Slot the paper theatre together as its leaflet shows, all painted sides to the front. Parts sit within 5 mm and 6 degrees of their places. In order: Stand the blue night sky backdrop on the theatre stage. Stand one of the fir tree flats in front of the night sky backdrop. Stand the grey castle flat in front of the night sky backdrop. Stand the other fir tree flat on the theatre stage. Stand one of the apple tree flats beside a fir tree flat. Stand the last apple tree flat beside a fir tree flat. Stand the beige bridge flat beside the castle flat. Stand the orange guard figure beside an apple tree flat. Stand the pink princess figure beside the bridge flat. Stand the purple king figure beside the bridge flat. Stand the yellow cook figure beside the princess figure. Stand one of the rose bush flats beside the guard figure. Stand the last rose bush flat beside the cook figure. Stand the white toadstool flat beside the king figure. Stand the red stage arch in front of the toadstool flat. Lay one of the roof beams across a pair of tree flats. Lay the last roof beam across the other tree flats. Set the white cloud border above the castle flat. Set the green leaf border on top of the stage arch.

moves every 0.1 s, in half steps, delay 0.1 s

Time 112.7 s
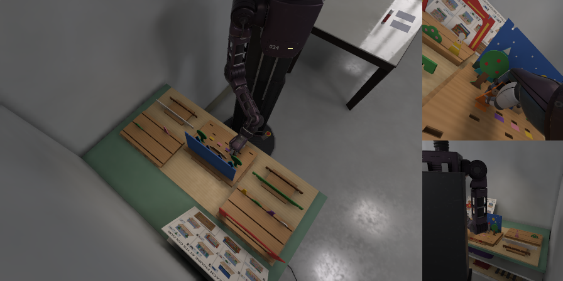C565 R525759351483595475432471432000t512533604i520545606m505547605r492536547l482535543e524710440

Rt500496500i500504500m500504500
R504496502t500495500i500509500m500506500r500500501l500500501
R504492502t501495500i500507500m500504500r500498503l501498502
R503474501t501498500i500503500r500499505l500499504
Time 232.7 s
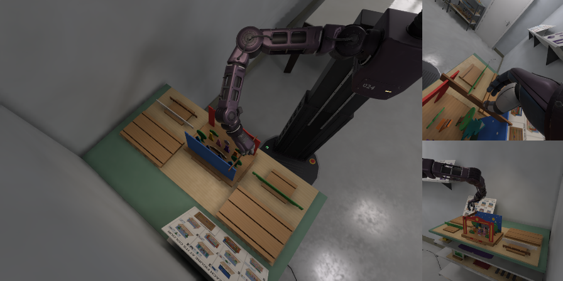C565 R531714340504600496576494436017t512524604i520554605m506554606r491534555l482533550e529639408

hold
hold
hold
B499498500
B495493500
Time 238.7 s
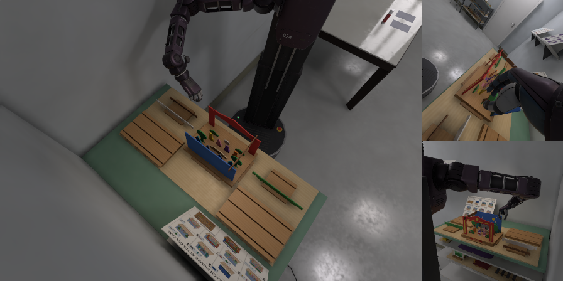C565 R478715401499600495579498438017t512524604i520554605m506554606r491534555l482533550e472653476

R535512420488508507500e512564461
R537514419486514503500e520572466
R532514422484522500500e527582471
R524516429482530496500e537588479
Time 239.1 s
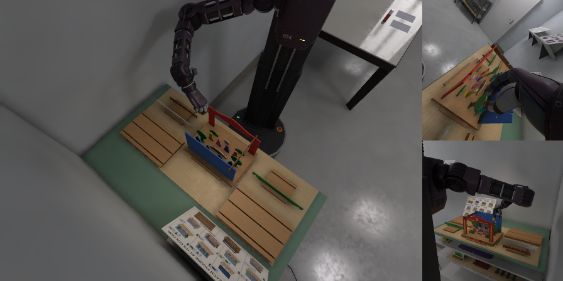C565 R485718385495599487575495434017t512524604i520554605m506554606r491534555l482533550e476667468

R510518441483538494500e544592489
R494524457483548491500e553594500
R477532479486556487500e561592514
R458542503489562485500e568590526
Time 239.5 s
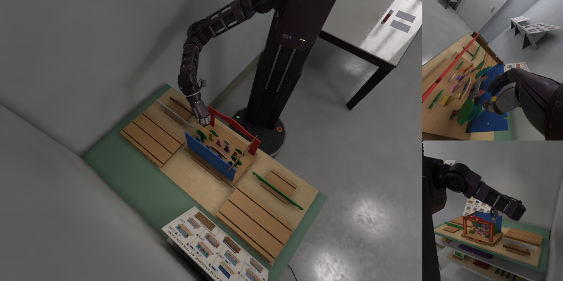C565 R485722373496597477553483417017t512524604i520554605m506554606r491534555l482533550e486686467

R443552530494568485500e572582533
R432564555498572485500e576576542
R426574581503572485500e578564548
R427582606507572487500e579556550
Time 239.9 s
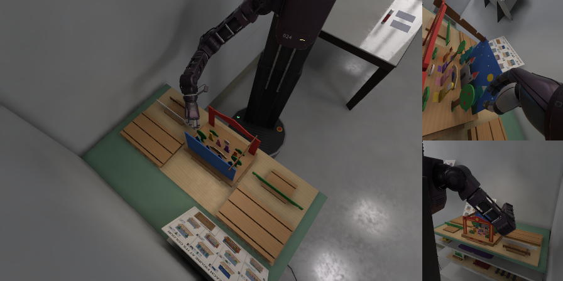C565 R473733380496597476507476403017t512524604i520554605m506554606r491534555l482533550e501701475

R434582623510570490500e575544552
R444578633513566490500e571534549
R455570631514558492500e564526544
R467560624513550495500e556518537
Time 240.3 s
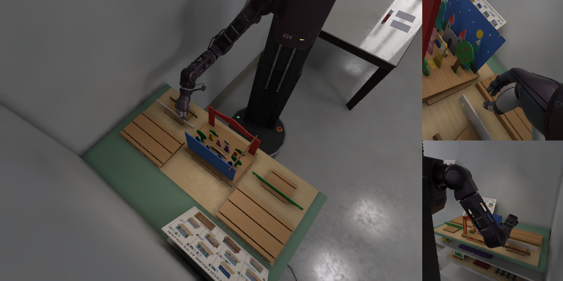C565 R460749405495599484461484409017t512524604i520554605m506554606r491534555l482533550e515708485

R478546607512540498500e546512532
R486532581511528499500e532508523
R492520551506518499500
R498510522504508500500
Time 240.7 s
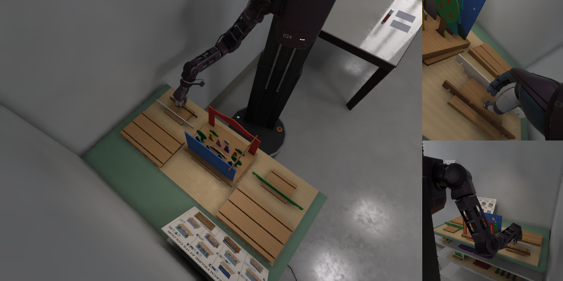C565 R455758426495600493439491421017t512524604i520554605m506554606r491534555l482533550e522710490

hold
hold
hold
hold
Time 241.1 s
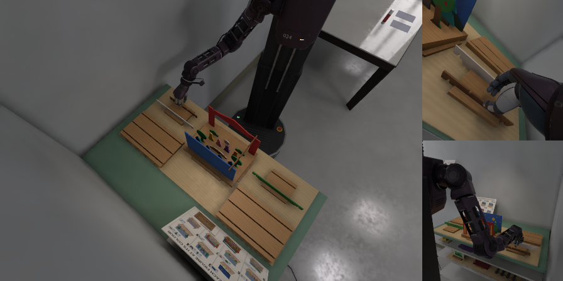C565 R455759427495600494437492423017t512524604i520554605m506554606r491534555l482533550e522710490

hold
hold
R501498497
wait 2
R502518499
R502538499t500505500i500496500m500494499
R502542499
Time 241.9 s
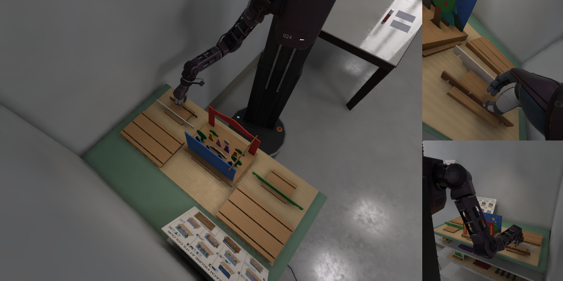C565 R455761427495600494437492422017t512524604i520554605m506554606r491534555l482533550e522710489

R500532500498500501500t500505500i500496500m500494500
R500518500t500505500i500496500m500495500
Rt500504500i500496500m500495500
Rt500505500i500496500m500495500
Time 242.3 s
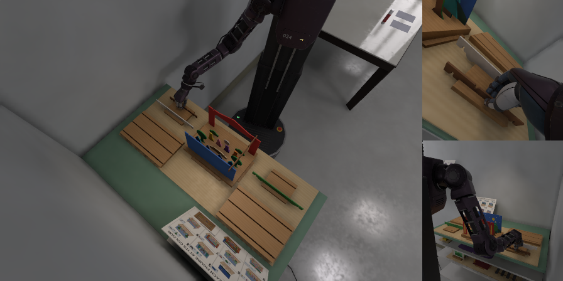C565 R455767427495600493437492423004t512531605i520549605m506546605r491534555l482533550e522711488

Rt500500499i500495500m499500500
Rt500500499i500495500
Rt500504499i500499500m500497499
Rt501511498i499499499m500494498r500500499l500500499
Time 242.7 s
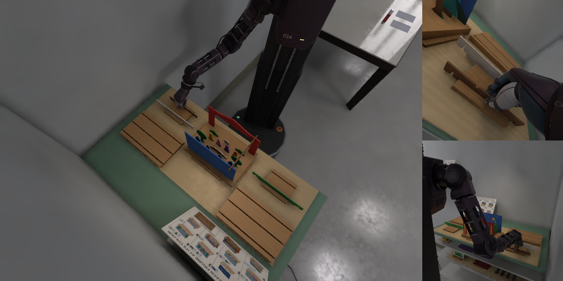C565 R455767427495600493437492423002t512530604i520545606m505546606r491534555l482533550e522711488

Rt502516496i499497498m500492497r500500497l500500498
Rt502516494i498495497m499492496l501500498
Ri499494497l501500498
Rm499491495r500500498l501500498
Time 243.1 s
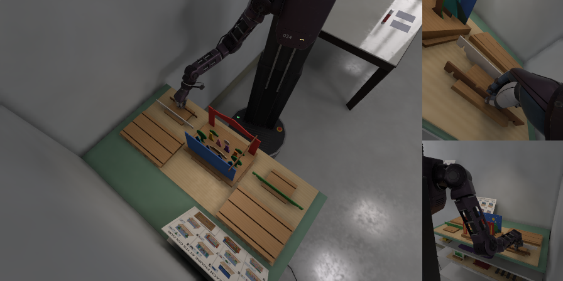C565 R455767427495600493437492423000t513533605i520545605m505545606r491534553l483533548e522711488

R502488499r500500498
R503470498
R507446492500494500500t501514495r500500498l500500498
R512428484500484500500
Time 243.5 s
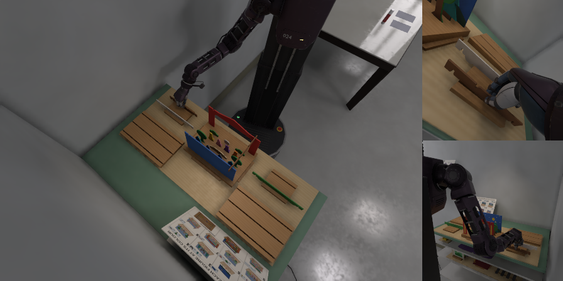C565 R455761427495600493438492422000t513533605i520545605m507544606r492534551l483533546e522710490

R516424475500474500500
R520432470500466500500r500501498l500501498
R522440467500462500500e461478508
R524444466502462499500
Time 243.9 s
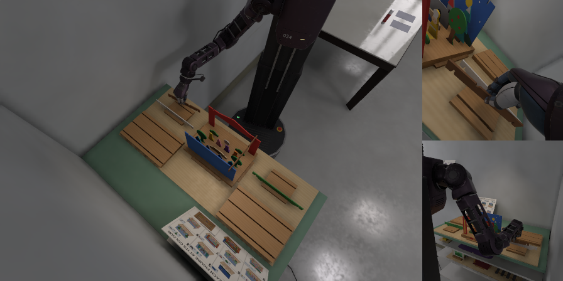C565 R459747422496600493456492410000t513533605i520545605m507544606r492534548l482534544e516706494

R524446466500462500500
R523448464500462500500
R523448464499462498500i498495499r500501499l500501500
R523448464499462498500
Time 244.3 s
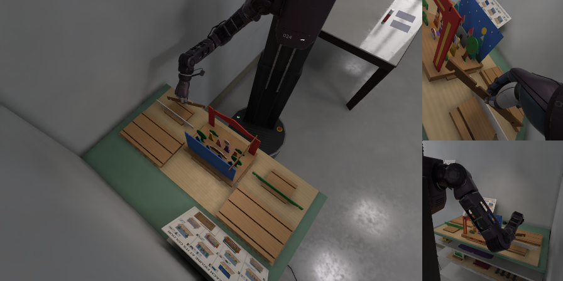C565 R463737415498600492481492402000t513533605i520545605m507544606r492535548l482534543e507701493

R524446466499462498500
R524446466500462500500e447462488
R524448466500462500500e443454489
R523450464500462500500e439446486
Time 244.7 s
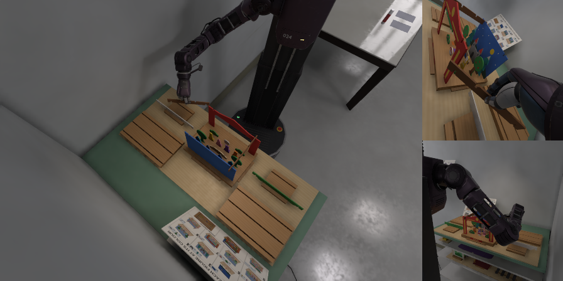C565 R468726408500600492508492401000t513533605i519545606m507544605r492535547l482535543e497694491

R525454463499464498500e441444481
R526456460499462498500e445444471
R525462458499462498500e453452462
R525466456500464500500e460458454
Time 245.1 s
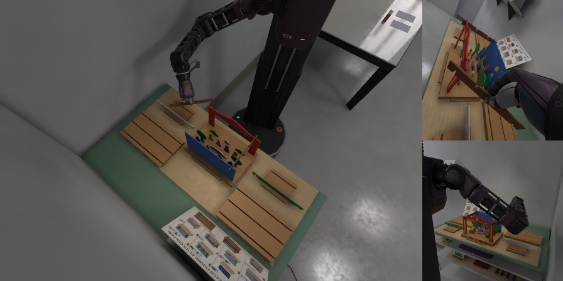C565 R473718400503600492533492406000t513533605i519545606m507544605r492535547l482535543e486683485

R526472453500464500500e468466447
R527476450500462500500e475474440
R528484448499462498500e482482432
R530492444500462500500e488486426
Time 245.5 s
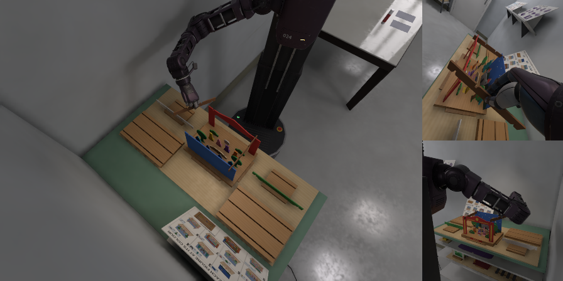C565 R478713391504600494556492418000t513533605i519545606m507544605r492535547l482535543e481678474

R530498444500464500500e496488424
R530502447500466500500i499495497m498491495r500501499e502492426
R524508457500472500500e506496437
R518514467500480500500e506498453
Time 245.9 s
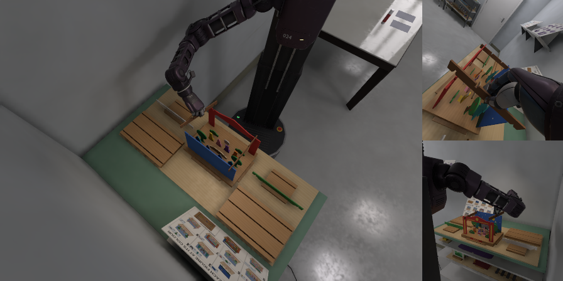C565 R483714380506600495574493433000t513533605i519546605m506544605r492536547l482535543e481676459

R511512482498488501500e505498472
R506506494
hold
hold
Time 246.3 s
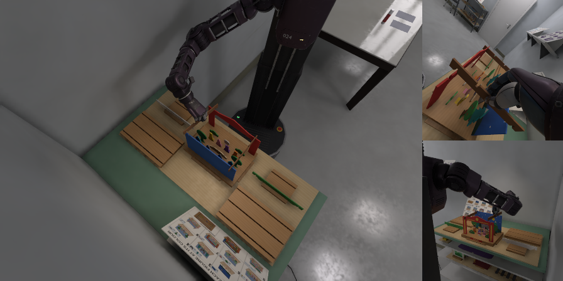C565 R484716378506600495578492437000t513533605i519546605m506544605r492536547l482535543e481676455

hold
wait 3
R504498502
hold
hold
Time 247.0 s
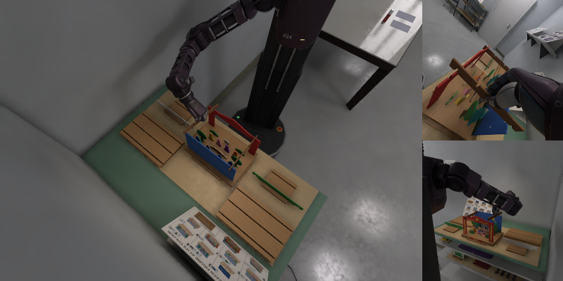C565 R484716378506600495577492437000t513533605i519546605m506544605r492536547l482535543e481676455

R503500501
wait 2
R505504502501492502500e496492493
R506508503502484503500e495488487
R504508502503482505500e496486484
R504506502502486503500e498490488
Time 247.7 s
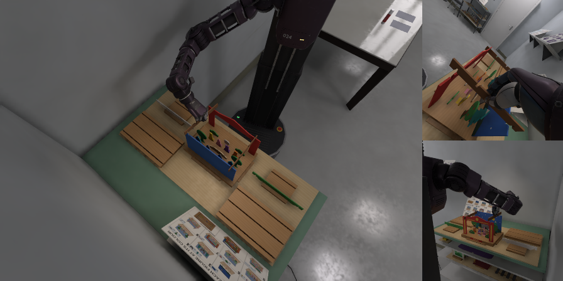C565 R485717378505600496582494443000t513533605i519546605m506544605r492536547l482535543e481674454

R504504502501492502500
R504502502501496502500
hold
R503498501
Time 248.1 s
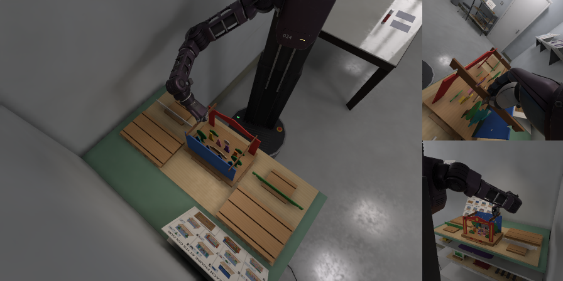C565 R485718379503600498585496447000t513533605i519546605m506544605r492536547l482535543e481673453

hold
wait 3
Re495492503
hold
R503500501
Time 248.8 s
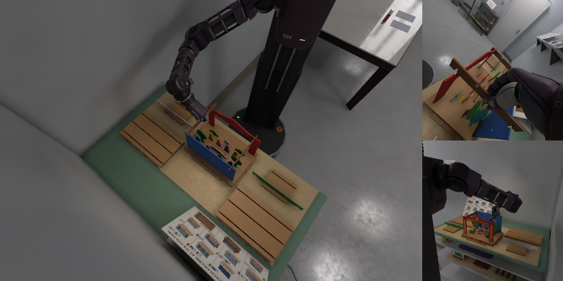C565 R485718379503600498585496447000t513533605i519546605m506544605r492536547l482535543e480673453

R502504499503500498500
R502508499507500496500e502494487
R502508499506500494500e499490487
R502506499506500494500t500513495i500495499e500492484
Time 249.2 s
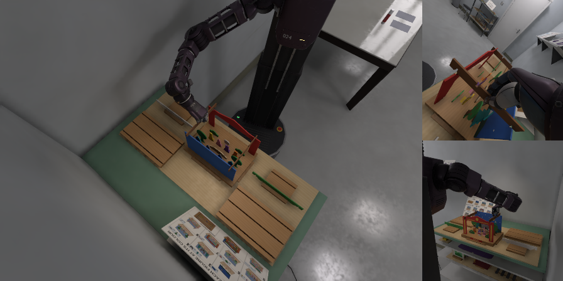C565 R485719378506600501585495447000t513533605i519546605m506544605r492536547l482535543e480672451

R500508500506500494500e503496485
R502506499507500496500e503494485
R502506499505500497500e501494486
R501502497503500498500e500494488
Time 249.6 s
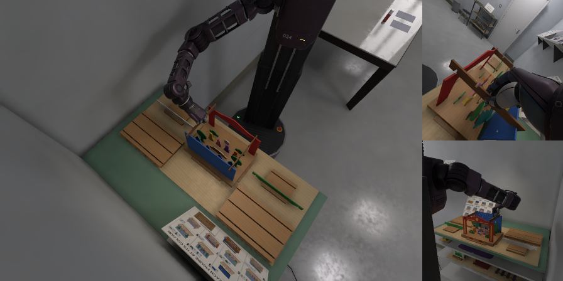C565 R485721378509599505584495447000t513533605i521546605m506544605r492536547l482535543e481671448

R499502498e500494491
R499498498e499492494
R499498498e498492497
R500500500498500501500e496492500
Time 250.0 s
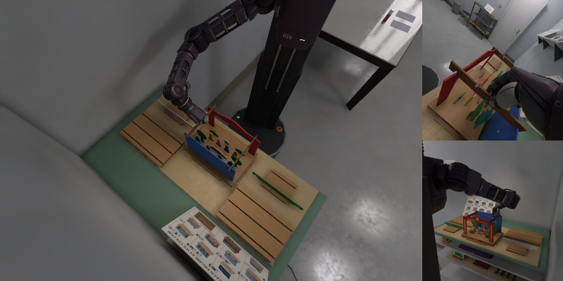C565 R484721378510599506584495447000t513533605i521546605m506544605r492536547l482535543e481670447

R503504501496500505500e494494510
R505506504492500507500e494496517
R506508506491500508500
R505508504491500508500
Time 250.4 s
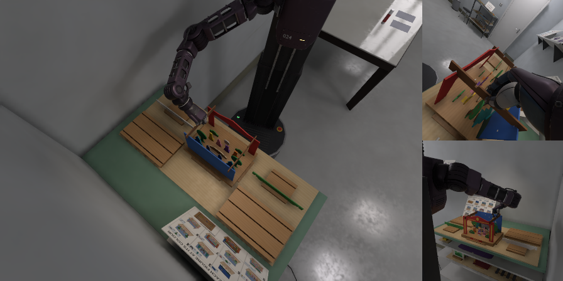C565 R484722378506600501585495447000t513533605i521546605m506544605r492536547l482535543e479668449

R503498501500500500500
R502498499503500498500
hold
hold
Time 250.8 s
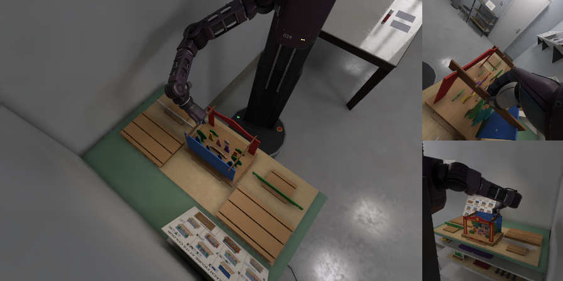C565 R484722378506600501584496447000t513533605i520545605m506544605r492536547l482535543e479668449

hold
hold
R503490501497500502500
R503482501
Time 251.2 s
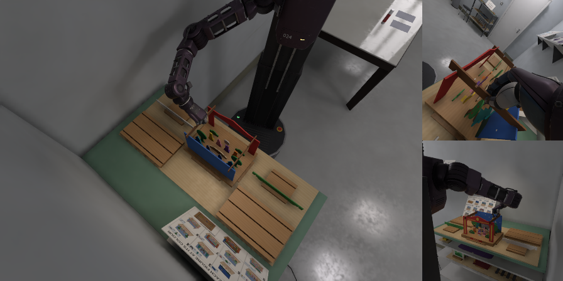C565 R484721378505600500585496447000t513533605i520546605m506544605r492536547l482535543e479668450

R501476502
R503478501
R503486501
hold
